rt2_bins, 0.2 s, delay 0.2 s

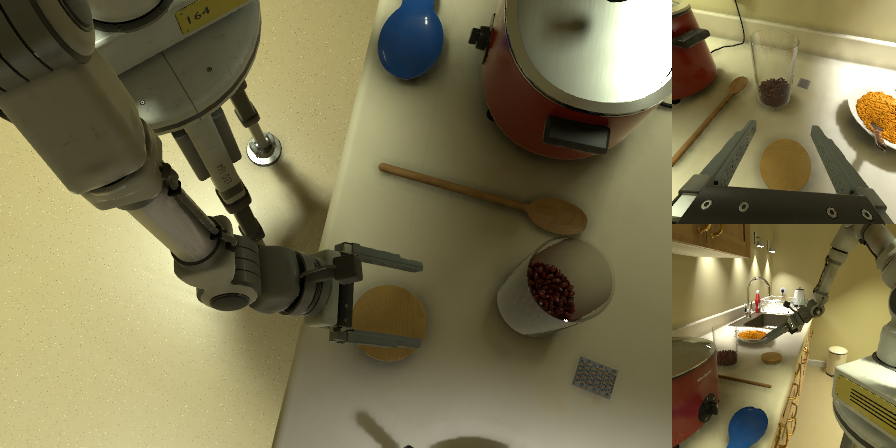R 539 93 116, 47 66 -58, 82 -58 0, 80. Camera 601 -49 972, -22 13 -97, 53 85 0

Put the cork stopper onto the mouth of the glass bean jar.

0 135 134 111 128 128 128 121
